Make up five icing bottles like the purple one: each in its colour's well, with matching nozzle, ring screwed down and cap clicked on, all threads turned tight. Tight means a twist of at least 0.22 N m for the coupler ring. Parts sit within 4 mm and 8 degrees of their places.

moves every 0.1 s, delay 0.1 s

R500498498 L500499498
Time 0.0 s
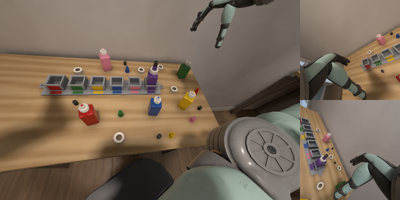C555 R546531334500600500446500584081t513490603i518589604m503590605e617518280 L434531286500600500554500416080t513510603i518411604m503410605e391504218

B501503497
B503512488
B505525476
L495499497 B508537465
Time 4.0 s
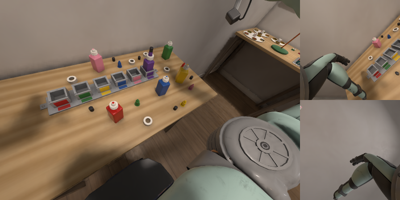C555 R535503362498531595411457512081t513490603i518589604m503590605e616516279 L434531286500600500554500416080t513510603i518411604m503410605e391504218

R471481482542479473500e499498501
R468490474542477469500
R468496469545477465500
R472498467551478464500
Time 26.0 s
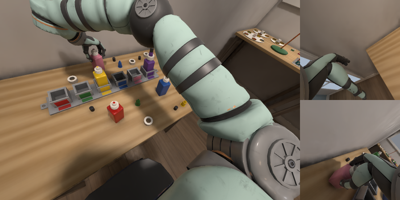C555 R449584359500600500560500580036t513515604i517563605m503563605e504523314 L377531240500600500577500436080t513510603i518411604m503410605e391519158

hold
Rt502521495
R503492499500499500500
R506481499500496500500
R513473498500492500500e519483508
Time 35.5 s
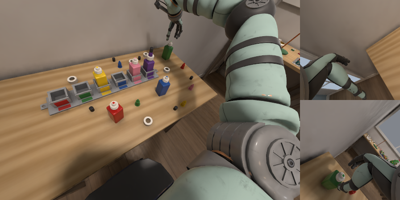C555 R542569406500600500578500563056t513505605i518574606m503574605e564517327 L377531240500600500577500436080t513510603i518411604m503410605e391519158

R500528499t500502500i500499500m500497500
R500524499t500507500i500493500m500492500
R501517499t500511500i500490500m500488500
R501508498t500511500i500490500m500488500
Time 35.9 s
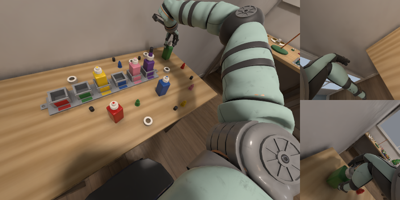C555 R542582406500600500578500562048t513509605i518570606m503569606e564522328 L377531240500600500577500436080t513510603i518411604m503410605e391519158

Rt500510500i500495500m500494500
Rt500498500i500499500m500499500
Rt500506499i500494499m500496499
Rt501514497i500489498m501493498
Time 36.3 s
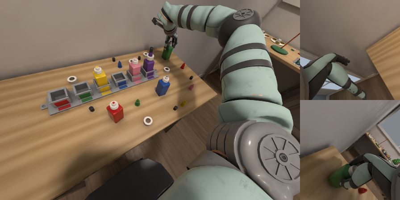C555 R542584406500600500578500562038t513513605i518563606m503564606e564523328 L377531240500600500577500436080t513510603i518411604m503410605e391519158

Rt501521495i500486497m501492497
hold
Rt501522495i499486497m500491498
hold
hold
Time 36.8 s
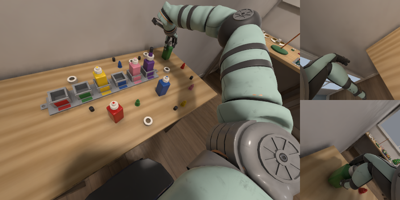C555 R542584406500600500578500563036t513514604i518562605m504563605e564523328 L377531240500600500577500436080t513510603i518411604m503410605e391519158

hold
R501497499
hold
hold
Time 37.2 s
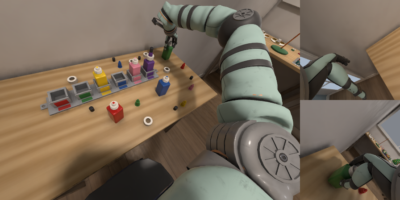C555 R542584406500600500578500562036t513514605i517562605m503562606e564523328 L377531240500600500577500436080t513510603i518411604m503410605e391519158

hold
R501485499
R500470498
R497457495500499500500
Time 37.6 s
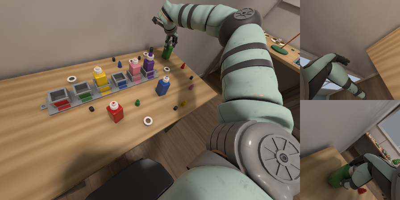C555 R542580406500600500578500562036t513514605i517562605m503562606e564520327 L377530240500600500577500436080t513510603i518411604m503410605e391519157

R494449492500498500500
R487448487500495500500
R480452481500491500500
R473461475500488500500
